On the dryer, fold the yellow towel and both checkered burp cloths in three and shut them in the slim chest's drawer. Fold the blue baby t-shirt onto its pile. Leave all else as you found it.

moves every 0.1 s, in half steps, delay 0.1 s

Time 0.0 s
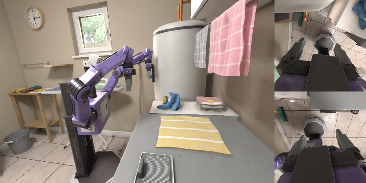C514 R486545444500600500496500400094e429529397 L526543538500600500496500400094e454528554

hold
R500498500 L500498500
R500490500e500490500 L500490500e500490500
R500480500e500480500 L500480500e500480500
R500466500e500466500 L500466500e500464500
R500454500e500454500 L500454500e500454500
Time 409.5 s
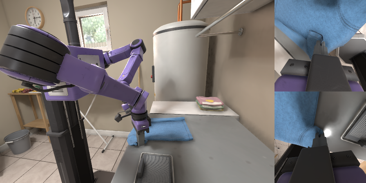C514 R498591371499600505529505405003e454496311 L498584408540591491411536473002e504480471

L473504492506510508500
L478506496505510506500
hold
hold
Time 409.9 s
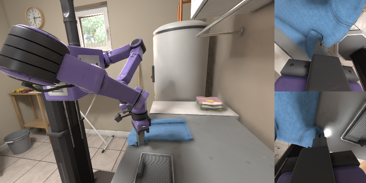C514 R498591371499600505529505405003e454496311 L494584407537593491409534478002e503480470

L496502499
hold
hold
hold
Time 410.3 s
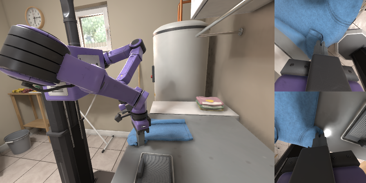C514 R498591371499600505529505405003e454496311 L494585407537593491409534478002e503480470

hold
L502500501
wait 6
L502502501501500496500
L506504502498500491500
L511506505498500485500e498502491
L514508508495500482500
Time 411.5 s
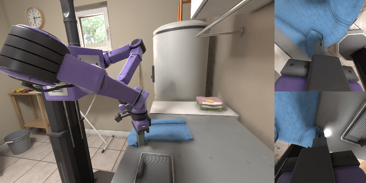C514 R498591371499600505529505405003e454496311 L495585408541591491410538478002e503480469

L514508508495500482500
L512506508494500484500
L507504504497500489500
hold
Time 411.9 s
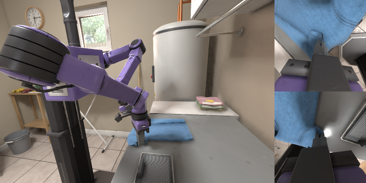C514 R498591371499600505529505405003e453496311 L497586409547587488413544477002e503481467

hold
L502500501501500498500
hold
hold
L502500501500500500510
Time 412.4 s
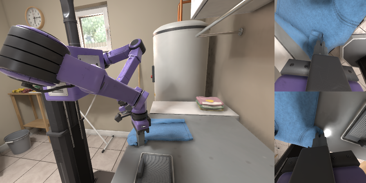C514 R498591371499600505529505405003e453496311 L497586409549587488414545477002e503481467

L502500501500500500512
L500502500
L500502500501500498521
L498502499
L497500497
L488494497502502501500
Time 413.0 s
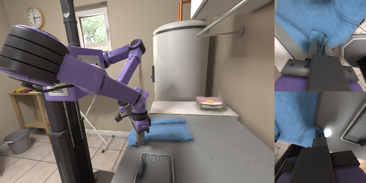C514 R498591371499600505529505405003e453496311 L496586409549586489414546477023e502481466

L481488494503506505504
L478472496507510512500
L484458499510512517503
L493440508514516525500e505462562
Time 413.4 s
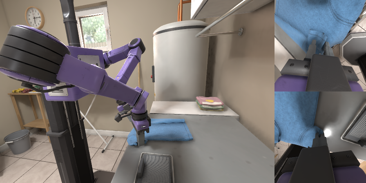C514 R498591371499600505529505405003e453496311 L494582408544589489411542482030e502478467

L510432517516518530500e508464581
L536438521514520529500e512476595
L565452521513522527504e513494593
L599468518512522522500e514512587
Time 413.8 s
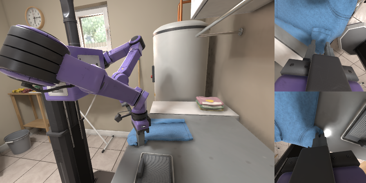C514 R498591371499600505529505405003e454496311 L497574411531595492405531493034e503474480

L625478515510522522500e514528575
L640486512511520520500e514538560
R498506499499500502500 L645490509511520520503e513544541
L641498508510520517500e513548520
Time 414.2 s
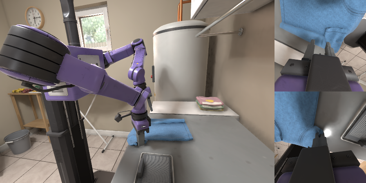C514 R498591371499600505529505405003e453496311 L516571413520598495402520505037e505478490

L638502505508518517500e513552506
L632508503506516514500
L629512500504516514500
L628518497504516514500
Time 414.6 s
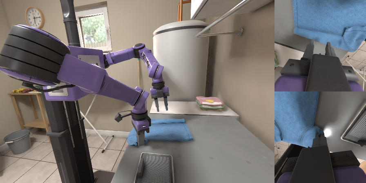C514 R498591371499600505529505404003e454496311 L539572414510599498402510515037e507486489

L625522493504516514503e507568442
Re500510500 L610522492503512511500
L590520493502510507500
L557516496
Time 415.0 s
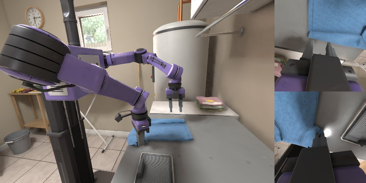C514 R498591371499600505529505405003e454496311 L554575413504600499402504521040e508496481

L530508496502504501500
hold
hold
hold
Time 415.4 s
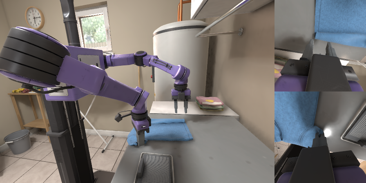C514 R498591371499600505529505404003e453496310 L557575413503600499403503523040e508498478

hold
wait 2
L505512497499498504500
L507526496500496506503
L512544493502494513500
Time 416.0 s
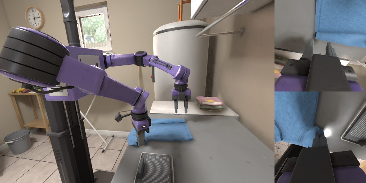C514 R498591371499600505529505404003e453496310 L558577412502600499402502522042e507499477

L515556492504492516500
L510558493504492516500
L506554493
L501546496
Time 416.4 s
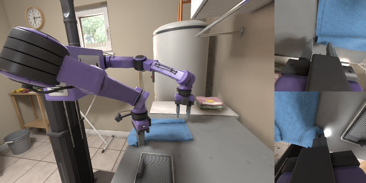C514 R498591371499600505529505404003e453496310 L560586411494600501402494518043e505507467

L501540498
L501534498
L500530500
L501522498
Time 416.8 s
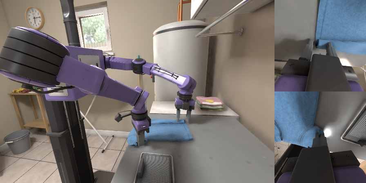C514 R498591371499600505529505404003e453496310 L560591411494600501402494518043e503511464

L498516499500500500494
hold
L498508501500500500492
hold
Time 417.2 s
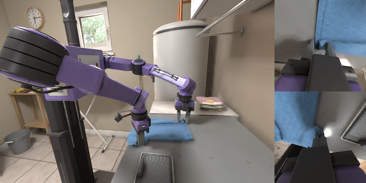C514 R498591371499600505529505404003e453496310 L559591411493600501402493518030e503512463

L499508502500500500494
L498508501
L498508501500500500494
hold
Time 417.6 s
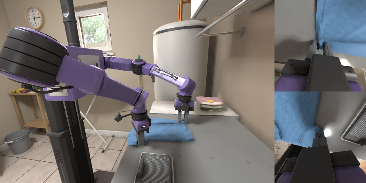C514 R498591371499600505529505404003e453496310 L559591411493600501402493518018e503511464

L498508501500500500493
R500506500
L498508501500500500495
hold
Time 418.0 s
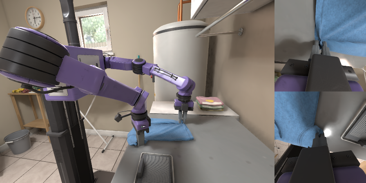C514 R498591371499600505529505404003e453496310 L558591411493600501402493518007e504511465

L498510501
L498508501
L496508501
hold
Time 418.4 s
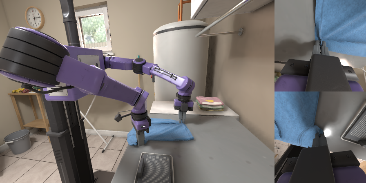C514 R498591371499600505529505404003e453496311 L558591411493600501402493518007e504510466

hold
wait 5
R500504500 L499506502
R500500500 L499502502
R500496500 L499496502
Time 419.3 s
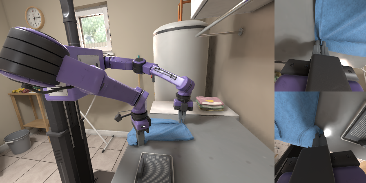C514 R498591371499600505529505404003e453496311 L558590411493600501402493518007e504510467

R500492500 L500492500
R500488500 L500488500
R500488500 L500488500
hold
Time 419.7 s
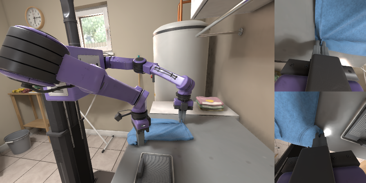C514 R498590371499600505529505404003e453496310 L558589411493600501402493518006e505509467

hold
hold
hold
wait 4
B501500500
